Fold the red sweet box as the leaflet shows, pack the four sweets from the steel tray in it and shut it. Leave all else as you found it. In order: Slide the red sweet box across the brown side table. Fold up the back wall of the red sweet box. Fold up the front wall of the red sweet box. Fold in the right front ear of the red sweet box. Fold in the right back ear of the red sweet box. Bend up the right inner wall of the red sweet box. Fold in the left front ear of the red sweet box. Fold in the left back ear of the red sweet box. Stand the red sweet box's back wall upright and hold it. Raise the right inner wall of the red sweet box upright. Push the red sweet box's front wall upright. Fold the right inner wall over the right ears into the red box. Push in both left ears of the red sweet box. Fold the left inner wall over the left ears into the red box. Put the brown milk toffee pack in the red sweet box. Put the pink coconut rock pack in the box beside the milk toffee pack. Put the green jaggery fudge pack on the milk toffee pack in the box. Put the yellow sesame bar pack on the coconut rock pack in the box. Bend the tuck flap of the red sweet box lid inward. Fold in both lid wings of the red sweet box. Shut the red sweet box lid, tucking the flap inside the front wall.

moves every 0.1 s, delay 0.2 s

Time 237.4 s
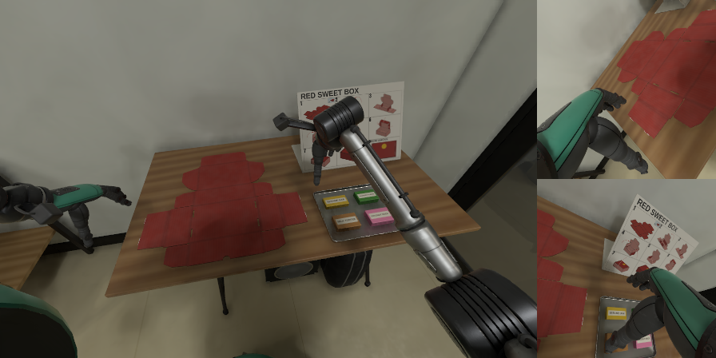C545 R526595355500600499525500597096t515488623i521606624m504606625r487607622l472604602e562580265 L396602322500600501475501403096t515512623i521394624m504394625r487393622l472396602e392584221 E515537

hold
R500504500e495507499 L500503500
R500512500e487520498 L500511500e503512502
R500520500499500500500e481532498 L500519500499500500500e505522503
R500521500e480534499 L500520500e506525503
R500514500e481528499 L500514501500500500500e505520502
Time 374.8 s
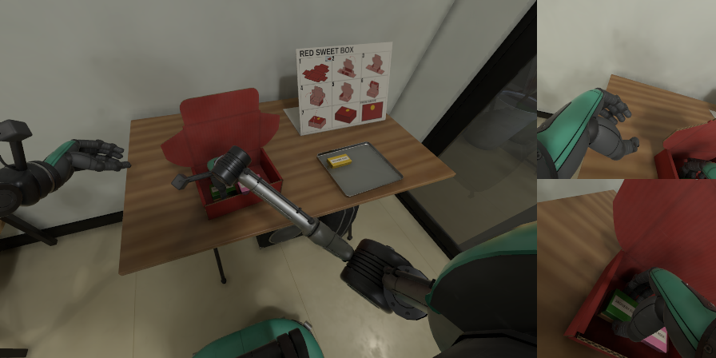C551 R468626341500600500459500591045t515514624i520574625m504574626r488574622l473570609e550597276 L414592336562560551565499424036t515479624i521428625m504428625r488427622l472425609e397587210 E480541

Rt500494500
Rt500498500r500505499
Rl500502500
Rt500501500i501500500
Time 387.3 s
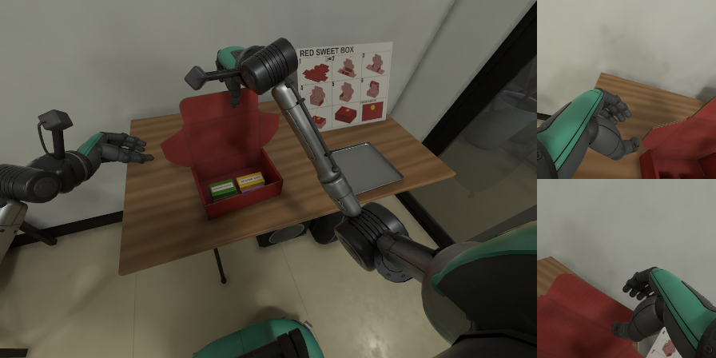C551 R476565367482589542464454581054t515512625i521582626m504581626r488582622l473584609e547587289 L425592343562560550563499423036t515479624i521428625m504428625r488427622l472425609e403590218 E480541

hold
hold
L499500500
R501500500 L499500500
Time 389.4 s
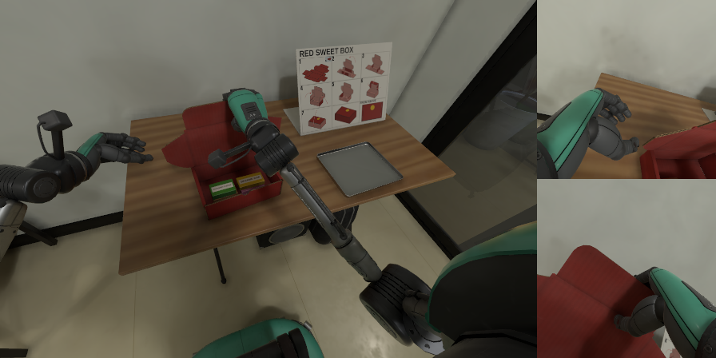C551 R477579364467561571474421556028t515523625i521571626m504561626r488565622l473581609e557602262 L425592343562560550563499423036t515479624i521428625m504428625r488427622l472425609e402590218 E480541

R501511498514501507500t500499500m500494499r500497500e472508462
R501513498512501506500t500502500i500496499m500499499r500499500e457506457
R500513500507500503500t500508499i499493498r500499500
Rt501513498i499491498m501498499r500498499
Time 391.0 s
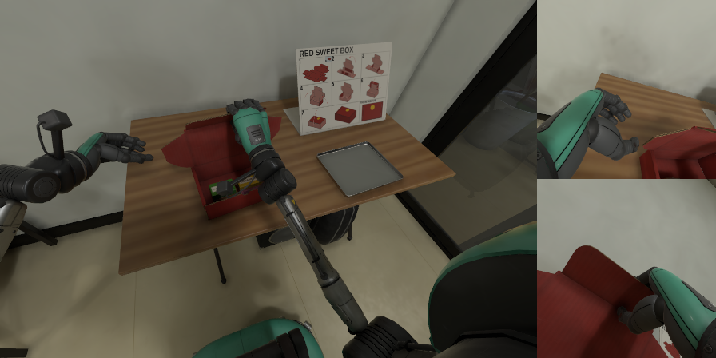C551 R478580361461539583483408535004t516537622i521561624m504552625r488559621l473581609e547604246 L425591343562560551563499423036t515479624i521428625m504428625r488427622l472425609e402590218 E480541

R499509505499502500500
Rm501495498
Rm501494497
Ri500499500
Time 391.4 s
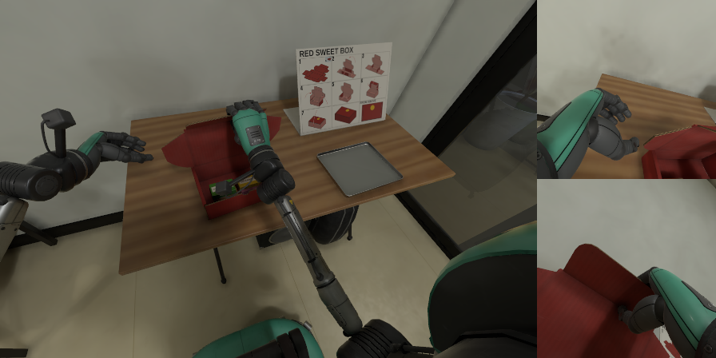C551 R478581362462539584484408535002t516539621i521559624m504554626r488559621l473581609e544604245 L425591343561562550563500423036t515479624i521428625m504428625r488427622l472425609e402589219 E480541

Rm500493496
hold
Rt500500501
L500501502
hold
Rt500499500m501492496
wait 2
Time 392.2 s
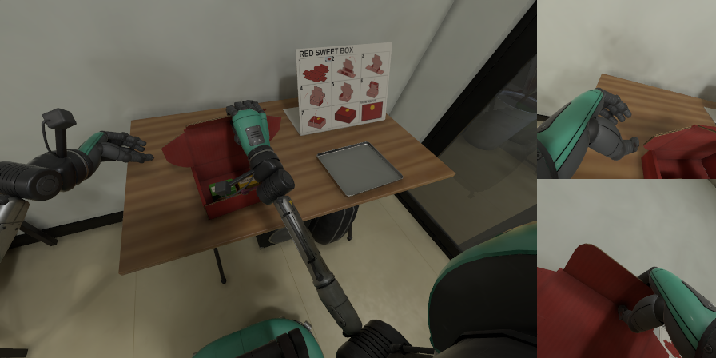C551 R478581362462539584484408535002t516539621i521560624m504554626r488559621l473581609e544604245 L425592344561562550563500423036t515479624i521428625m504428625r488427622l472425609e402589219 E480541

R499499506494500497500i500499500m500496498
R498496509487500494500t500501500i500501500m499500500
R498495510483501492500t500501500m500502500r500501500l500501500
R500494508483502492500t499500500i500502500m500503500r500502500l500502500 L500500501
R508491509484505492500t500499500i500502500m500503500r500503500l500503500
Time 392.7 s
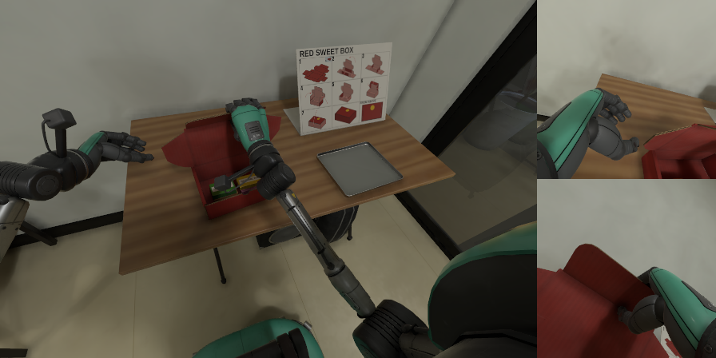C551 R477581364464550579479413545004t516538622i521560624m503553625r488559621l473581609e559601261 L425592343561562550563500423036t515479624i521428625m504428625r488427622l472425609e402589219 E480541

R518489512485508492500t500498500i500503500m500504500r500504500l500503500
R525488514485510492500t499488501i500511501m500512500r500510500l501505500
R525489515484510494500t499483502i500513501m500514500r500511501l501505500
R522494515483507498500t499486502i500509501m500513500l500502500
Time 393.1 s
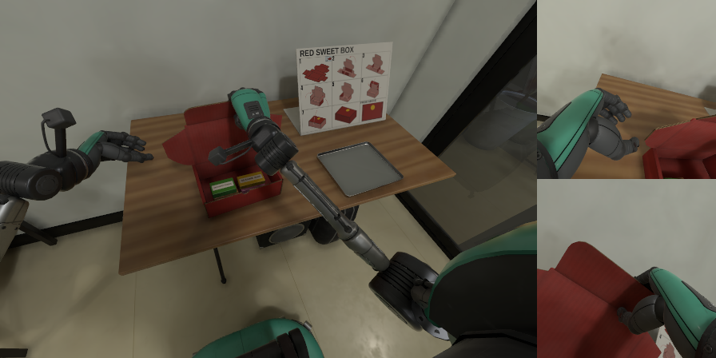C551 R482578367477570567475429565009t516536622i521563624m503558625r488563621l473585609e563596274 L425592343561562550563500423036t515479624i521428625m504428625r488427622l472425609e402589219 E480541

R518499515482503503500t500494501i500502500l499501500e499488520
R517502515481501506500m501503500l499502499
R517502515481501507500l499501499
R516503515480500507500l500499500
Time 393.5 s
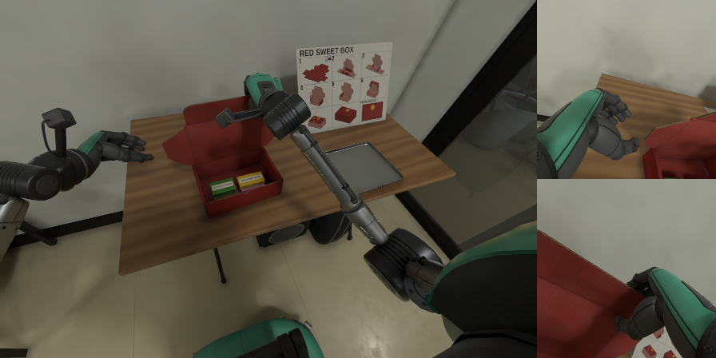C551 R491577373482585550480447582036t515521624i521573625m503572625r488572622l473587610e562591282 L425592343561562550563500423036t515479624i521428625m504428625r488427622l472425609e403589219 E480541

R516503516481500506500l500494500
R516503516481501506500l500494500
R516504515481501507500l500497499
R516504515481501507500l499499499
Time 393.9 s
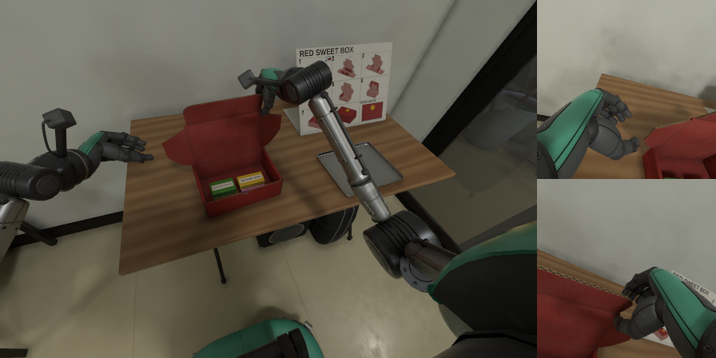C551 R497579378475593526484470594036t515522624i521573625m504572625r488573622l473583611e560587289 L425592343561562550563500423036t515479624i521428625m504428625r488427622l472425609e402589219 E480541

R517504515482500507500l499499499
R518507512485499511500l500497499
R520511509490499515500l500496500
R521514506494499517500l500496500
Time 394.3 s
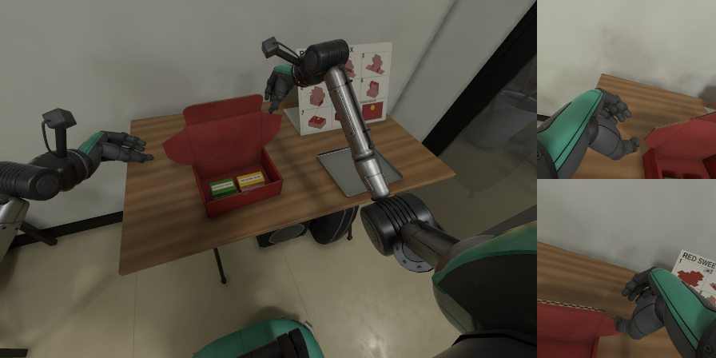C551 R504581384465594501486494599036t515522624i521573625m504572625r488573622l472579609e558581295 L425592343561562550563500423036t515479624i521428625m504428625r488427622l472425609e402589219 E480541

R522514504496499519500
R522516503497499520500
R521517504497499520500
R521517504496499520500
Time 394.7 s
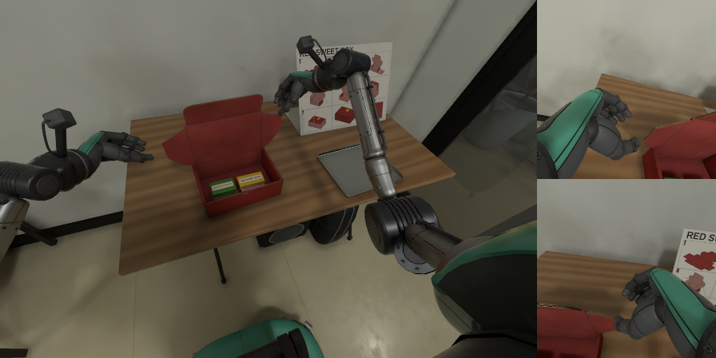C551 R511586386443582492485500599036t515522624i521573625m504572625r488573622l472575609e561585291 L425592344561562550563500423036t515479624i521428625m504428625r488427622l472425609e402589219 E480541

R519515504496499519500
R513510502498499512500
hold
hold
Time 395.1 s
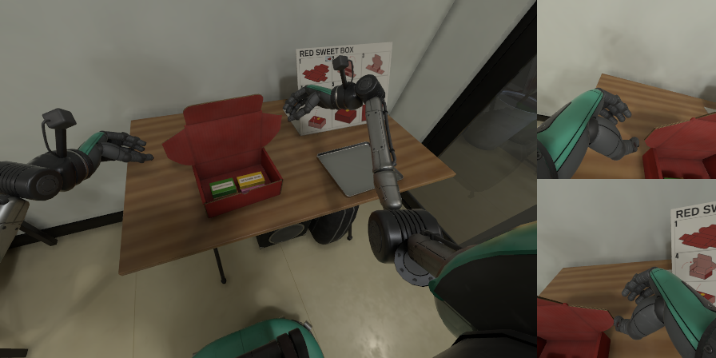C551 R518592387423563487484500599036t515522624i521573625m504572625r488573622l472575609e561587289 L425592343561562550563500423036t515479624i521428625m504428625r488427622l472425609e402589219 E480541

hold
hold
R488500492500502500500t500501500i500499500m500497500r500497500l500497500 L510500499500494500500t500497500i500502500m500503500r500504500l500502500
R477500485499504500500t500503500i500496500m500495500r500495500l500495500 L519500498499488500500t500495500i500504500m500505500r500506500l500505500
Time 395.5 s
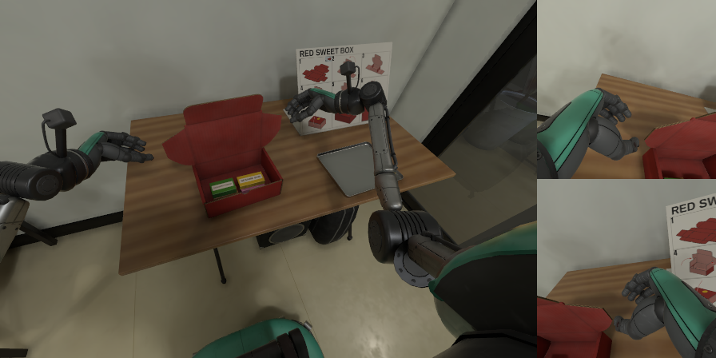C551 R519592387422562487483500599036t515522624i521573625m504572625r488573622l472575609e562587289 L425592344561562550563500423036t515479624i521428625m504428625r488427622l472425609e402589219 E480541

R471500482499504500500r500495500l500495500 L526499500499486500500
R474498487500502500500t500503500i500496500m500495500r500494500l500495500 L525498505500488500500t500496500i500504500m500505500r500506500l500505500
R483500493t500503500i500496500m500495500r500494500l500495500 L527499512500493500500t500496500i500504500m500505500r500506500l500505500
R493500498m500495500r500494500l500495500 L525500517t500496500i500504500m500505500r500506500l500505500
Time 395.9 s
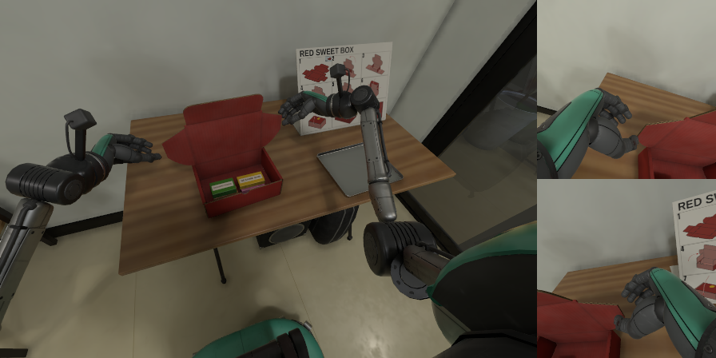C551 R510592382422562490488501599029t515524624i521569625m504568625r488568622l472570609e558591283 L432592344553562558574499433027t515474624i521432625m504432625r488432622l472430609e413595221 E480541

Rt500503500i500496500m500495500r500494500l500495500 L517500513t500496500i500504500m500505500r500506500l500506500
Rt500503500i500496500m500495500r500494500l500494500 Lt500496500i500504500m500505500r500506500l500506500
Rt500503500m500495500r500494500l500494500 Lt500496500i500504500m500505500r500506500l500506500
R500499499t500504500i500496500m500495500r500494500l500494500 Lt500496500i500504500m500505500r500506499l500506500
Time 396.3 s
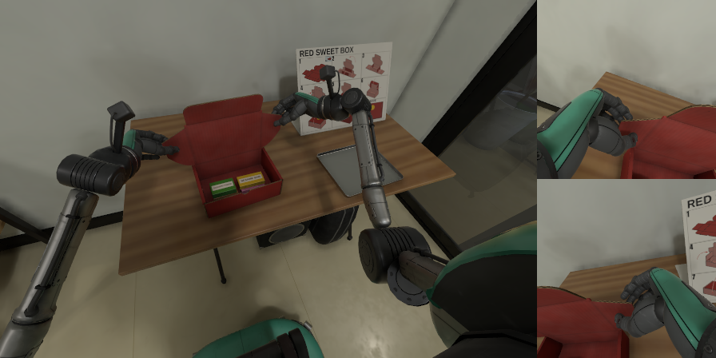C551 R507592381422562490488501599021t515527624i521565625m504562625r488560622l472564609e557592283 L440592349551562560577499436017t515470624i521436625m504438625r488439622l472436609e419596227 E480541

Rt499504500i500496500m500495500r500494500l501494500 Lt500496500i500504500m500505500r500500499l500506500
Rt499504500m500495500r500495499l501494500 Lt500496500i500504500m500505500l500506500
Rt500504500i500496500m500495500r500499499 Lt500495500i500504500m500505500
Rt500502500i500496500m500496500 Lt500497500i500504500m500504500
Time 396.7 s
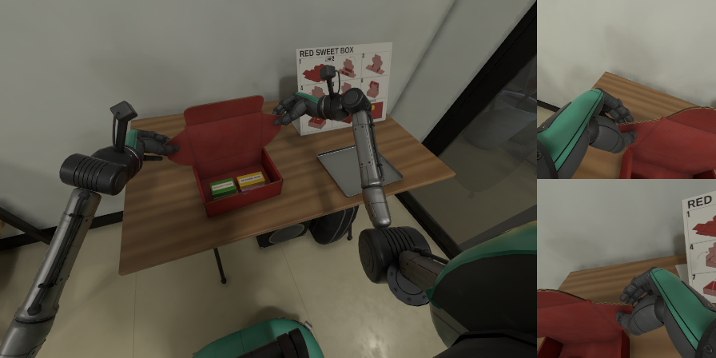C551 R507592381422562490487501599012t515531624i521560625m504556625r487554622l472557609e557592283 L440592349551562560577499436008t515465624i521441625m504445625r487443622l472443610e419596227 E480541

Rt500499500i500496500 Lt500501500i500505500m500500499
Ri500496500 Li500505500l500501500
Ri500496500 Lt500497499i500502500m500502499l500502500
Ri500496500 Lt500491498i500501499m500504499l500503500
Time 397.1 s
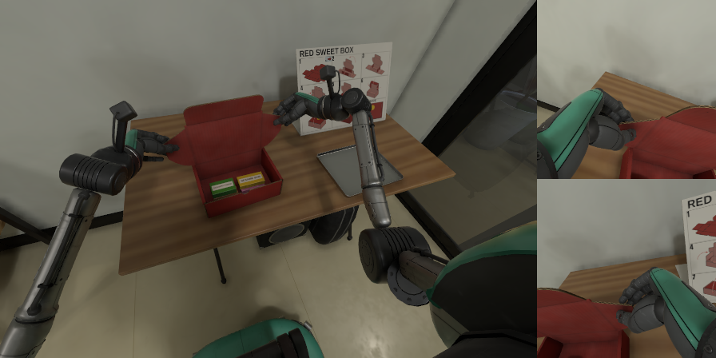C551 R507592381422562490487501599007t515532624i521556625m504551626r487554622l473553609e557592283 L440592349551562560577499436004t515464625i521446625m504446626r488442621l472446610e419596227 E480541

Rt500504500i500499500m500499500 Lt501486496i500503498m500506499r500501500
Rt501510498i500498499m500497499 L500499499t501484494i500505497m500506497
Rt501515496i500495498m500496498r500499500 Lt501485495m500507497
Rt501515495i500494497m500495497r500498499l500496500 Lm500508496r500502499l500501500
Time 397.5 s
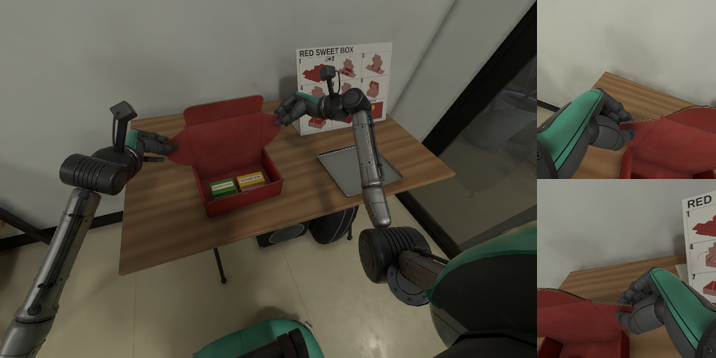C551 R507592381422562490487501599004t515532624i521552625m504551626r487554621l473553609e557592283 L440592349551562560577499436000t515462624i521448625m504446626r487442622l472449610e419596227 E480541

Rt501513496i500495498m500493497 Li499505498
Rr501496499
Rr501497499 L499499499
hold
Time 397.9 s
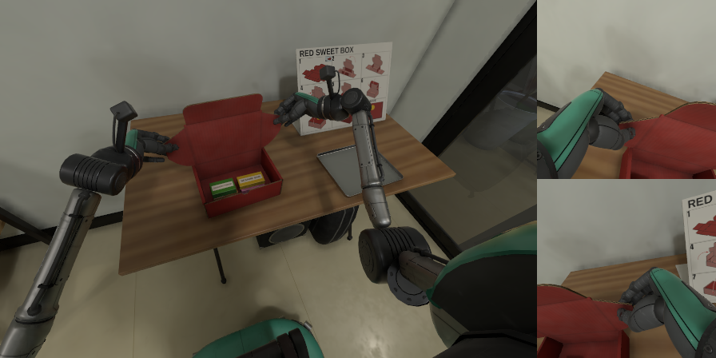C551 R507592381422562490487501599000t515536624i521549624m504551626r487554621l473550609e557592283 L440592349551562560577499436000t515461624i521448624m503447626r487443621l472450610e419596227 E480541

hold
R501500495500508500500 L504500495501492501500
R502500490500515500500 L508500491502484501500e522510494
R503500487500519500500e500517470 L512500488503480501500e520508496
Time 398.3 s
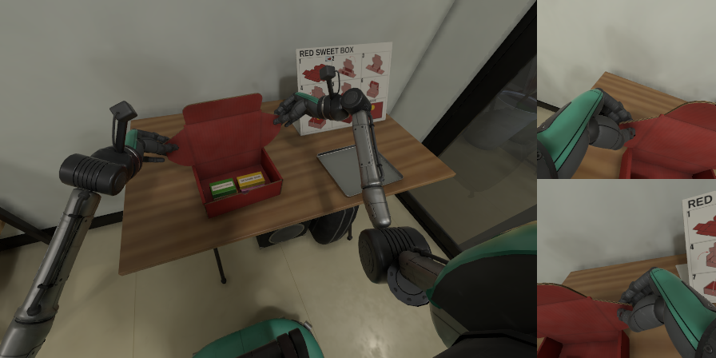C551 R507592381422562490488500599000t515535624i521549624m504550626r488553621l473549609e557593281 L440592349550562560577500436000t515461624i521448624m503447626r487443621l472450610e420597226 E480541

R502501487501519500500e505514471 L513500490502480501500e511503501
R500501487501519500500e507511473 L514501492502480501500e507500508
R499501487500519501500e505510474 L516501494502480500500e507498514
R497501486500519501500e501509476 L518501494502480500500e510497518
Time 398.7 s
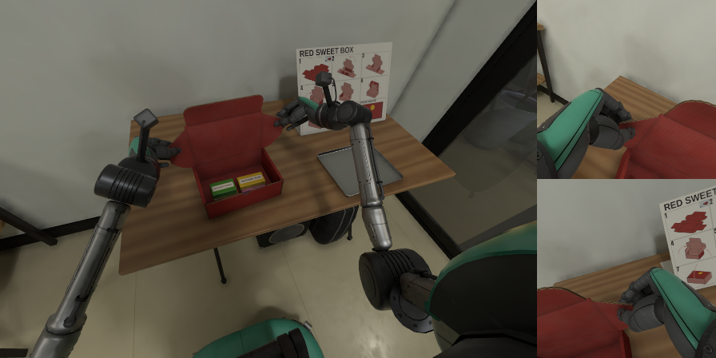C551 R508592377422562511514499599000t515536624i521549624m504550626r488554622l473549609e559599270 L443592345531561573591503459000t515461624i521448624m503447626r487443621l472450610e426599226 E480541

R495502486500518501500e496508477 L521501495502480501500e514496521
R494502485500518501500e492507478 L528503497503482502500e517494525
R492502485500519501500e489506480 L534505497506485504500t501488496e520494523
R490502485500519501500e486506481 L528509493509492508500e511499508
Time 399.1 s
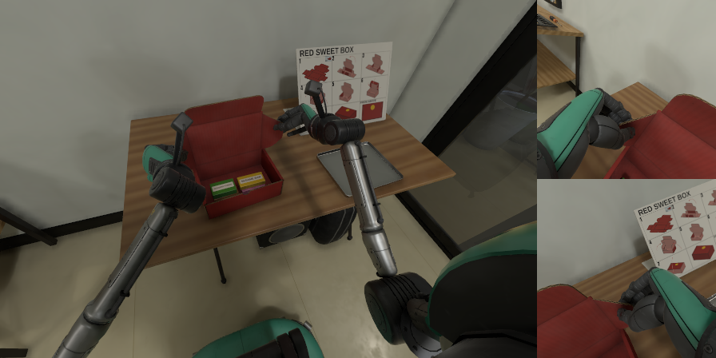C551 R508592372427561532539498592000t515536624i521549624m504550626r488553621l473549609e558602261 L449592343508558581599505487000t515460624i521446625m503448625r487444621l472450610e430597234 E480541

R487503484501518502500m501493496e484505482 L518513488512500511500e497503492
R481503480502518502500e485504481 L511518485512504512500t497489496i500509497
R478504476503516503500e490503482 L508520484512505513500
R486507477506510504500e507502481 L509522486512505514500
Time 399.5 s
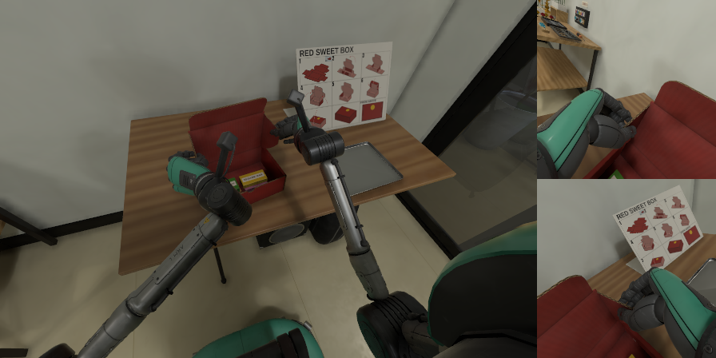C551 R505593367437559551562498579000t515537624i521551624m504550626r488551620l473549609e553604253 L457594340493545589598518498000t518459624i521444626m503449625r487444621l472450610e431598233 E480541

R496511481508504504500t499512496m500497498r500501500e523500481 L508523487512505514500t495490496
R503514484510500504500e531497481 L503521489510505512500e493502487
R504516485510499504500e531496481 L497518490507504509500
R503518485510498504500e527495481 L495514493503502505500t492491496i499512496m501504498
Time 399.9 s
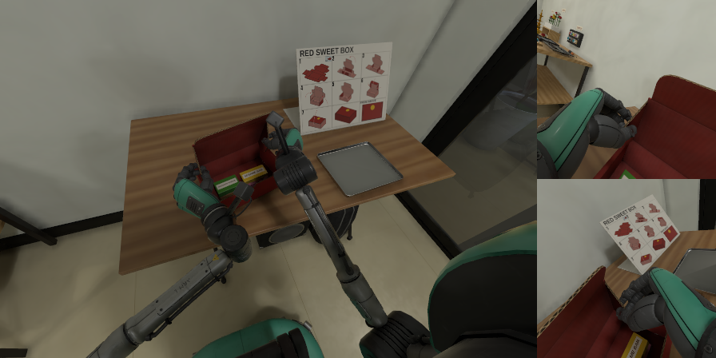C551 R502596359443551564572494569000t517536624i521554625m504548624r488552620l473549609e559604245 L459600334491527596593537499000t519459624i522441626m503449625r487444621l472450610e427599229 E480541

R503519487509499504500e517496479 Li498517494
R506517491508499503500t497510496i499491496m501498499r500501500
R509515495505499502500i499488495 Lt492490496i499512496
R508511498502499501500 L500502501
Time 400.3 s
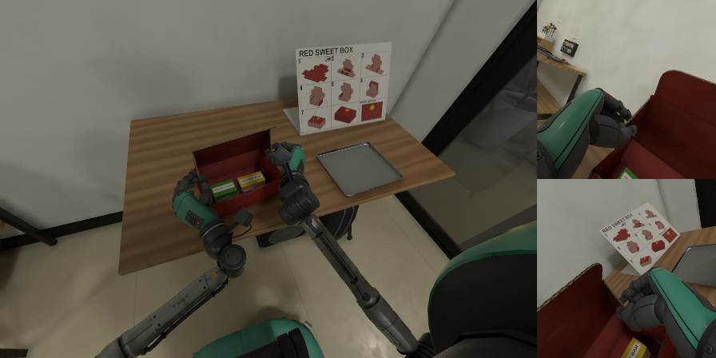C551 R504601353440538570572489568000t518537624i521554626m504548624r488552620l473549609e566602236 L458603332491521597591542499000t518461624i521443626m504450624r487444621l472450610e426599226 E480541

R504507500 Lt495486495i500509496m500501499
Rt495510496i498490496m500497499
hold
hold
